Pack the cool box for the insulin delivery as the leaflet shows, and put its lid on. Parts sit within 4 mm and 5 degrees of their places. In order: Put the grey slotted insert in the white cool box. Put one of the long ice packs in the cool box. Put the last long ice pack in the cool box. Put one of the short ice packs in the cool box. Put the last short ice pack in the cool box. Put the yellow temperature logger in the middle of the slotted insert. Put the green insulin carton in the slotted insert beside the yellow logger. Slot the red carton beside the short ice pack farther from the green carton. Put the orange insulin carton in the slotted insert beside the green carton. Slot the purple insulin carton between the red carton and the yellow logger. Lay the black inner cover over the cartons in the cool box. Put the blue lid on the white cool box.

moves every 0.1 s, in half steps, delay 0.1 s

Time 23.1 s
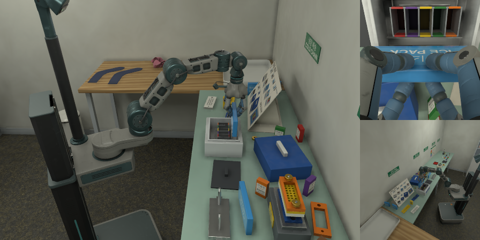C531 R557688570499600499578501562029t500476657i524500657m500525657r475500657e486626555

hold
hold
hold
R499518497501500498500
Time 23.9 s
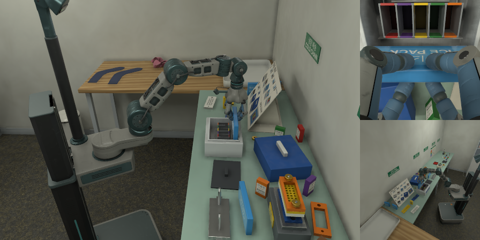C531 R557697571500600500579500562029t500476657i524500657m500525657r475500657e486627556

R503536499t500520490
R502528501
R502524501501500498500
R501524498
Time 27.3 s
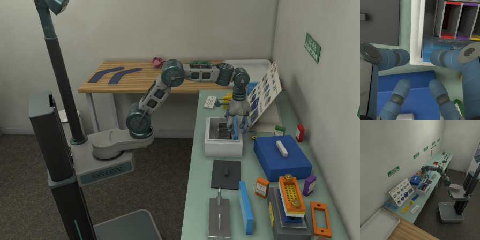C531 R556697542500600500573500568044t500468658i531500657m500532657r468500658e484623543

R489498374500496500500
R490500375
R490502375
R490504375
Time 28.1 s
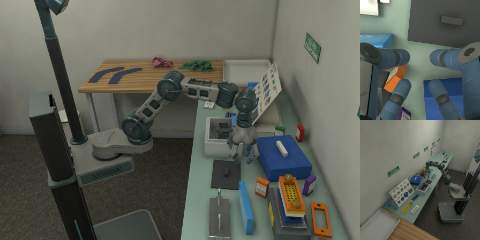C531 R552698489500600500572500570044t500468658i531500657m500532657r468500658e484624515

R494508377
R494508381
R494508390
R495508406
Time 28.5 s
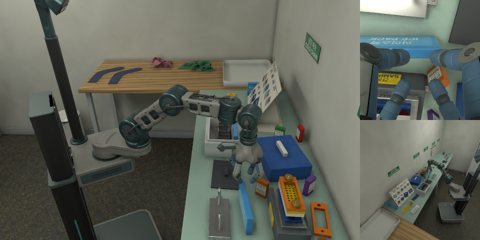C531 R550700463500600500572500570044t500468658i531500657m500532657r468500658e486632499

R495508433
R498504468
hold
hold
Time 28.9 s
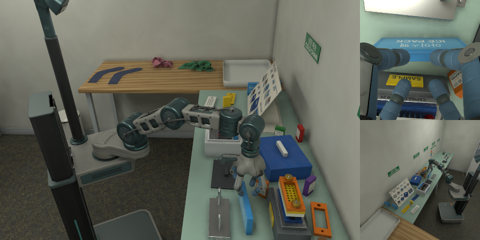C531 R549701451500600500572500570044t500468658i531500657m500532657r468500658e488641488

hold
R501522498t500496500i505500501m500505501r496500500
R500546500499500502500t500494500i506500501m500506501r495500500
R500556500m500505500
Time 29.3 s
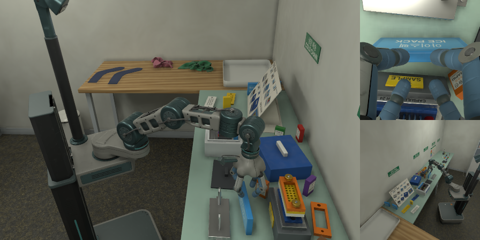C531 R549704451500600500572500570048t500466658i533500657m500534657r466500658e488641489

R499552502i503500500
R497542501
R500532500
R500518500
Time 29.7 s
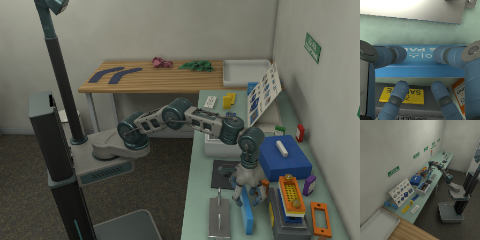C531 R549714451499600500572500569056t500462658i537500658m500537657r463500658e489642490

R500506500
hold
hold
hold
Rt500513500i488500500m500489501r513500500
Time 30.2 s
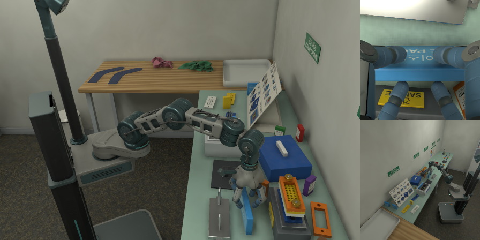C531 R549716451500600500572500570056t500462658i537500658m500537657r463500658e489642490

hold
Rt500513500i487500500m500488500r513500500
Rt500502499i497500499m500497499r503500499
Rt500508495i487500494m500487494r514500493
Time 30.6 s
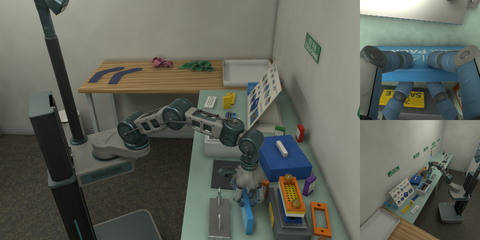C531 R549715451500600500572500569035t500474659i527500658m500527658r473500659e489642490

Rt500516490i476500486m500476486r526500485
Rt500520488i471500482m500471482r531500481
Rt500519490i472500484m500472484
R500488500m500473485r529500483
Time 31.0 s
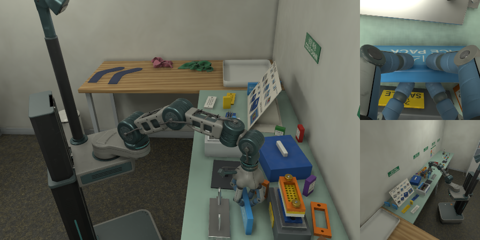C531 R549716451499600500572500569030t500475655i524500656m500525656r476500657e489642490

R500472500i473500485
R499454502
R499440502
R496438512
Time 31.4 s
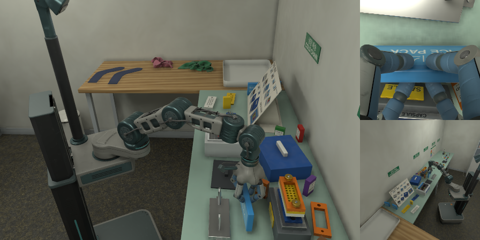C531 R549710451500600500572500570030t500476656i524500656m500525656r476500657e489641490

R495446529
R490454555
R486456582500502500500
R481456602
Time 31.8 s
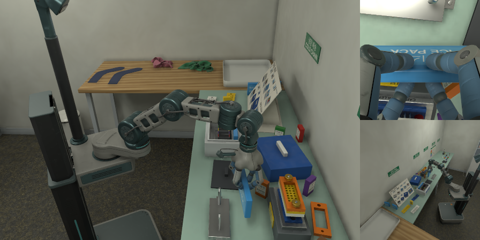C531 R548699459500600500572500569030t500476655i524500656m500525656r476500657e486635494

R478456612500502500500
R475458615
R472462616
R471464617t500517492i473499485
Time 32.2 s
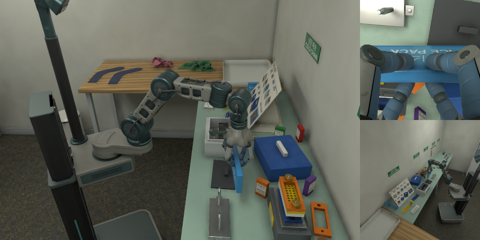C531 R543691483501600499573500568030t500476655i524500656m500525656r476500657e478621510

R471466617e462470577
R473470618501502503500e462476573
R475474619e463480566
R477478618500502500500i473499484m499474485r529499482
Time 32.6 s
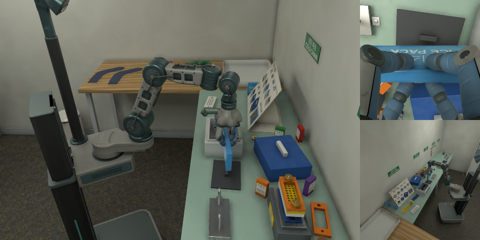C531 R538684508500600499573500568030t500475656i524500656m500525656r476500657e469614526

R479482619500502500500
R484484624502502501500
R486488623501504503500
R487492621
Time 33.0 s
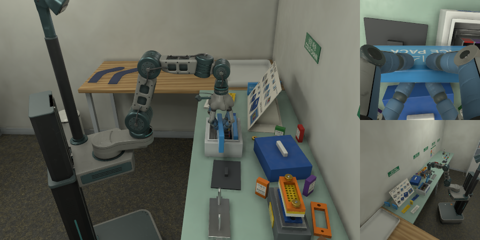C531 R534681533500600499575500566030t500475656i524500656m500525656r476500656e462611539

R488496623500504500500i473499484m499474485r529499482
R488498619500504500500i473499484m499474485r529499482
R486502614502504501500i473499484m499474485r529499482
R488506601502504501500i473499484m499474485r529499482
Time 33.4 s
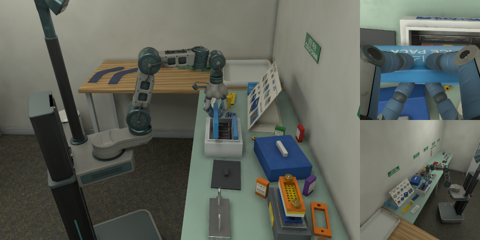C531 R531681559500600499577501564030t500475656i524500656m500525656r476500656e460611550

R488510583i473499484m499474485r529499482
R490508555i473498484m499474485r529499482
R495502524i473498484m499474485r529498482
Ri473498484m499474485r529498482
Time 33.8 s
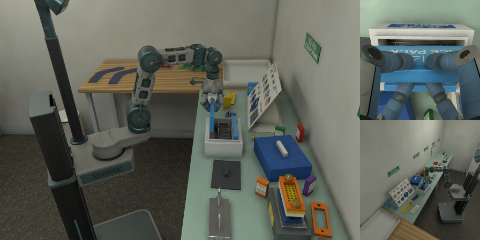C531 R529683574499600499578501563030t500475656i524500656m500525656r476500656e459611557

R501498498i473498484m499474485r529498482
Ri473498484m499474485r529498482
R501500498i473498484m499474485r529498482
R504516497501502498500i473498484m499474485r529498482
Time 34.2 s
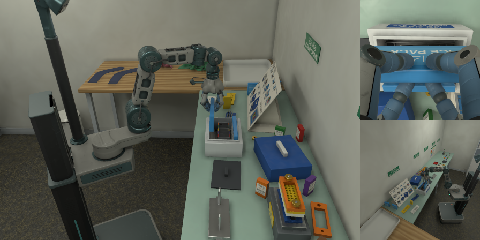C531 R529683575499600499578501563030t500475656i524500656m500525656r476500656e459611558

R504536497i473498484m499474485r529498482
R503552499i473498484m499474485r529498482
R500556500i473498484m499474485r529498482
R498550499i473498484m498474485r530498482
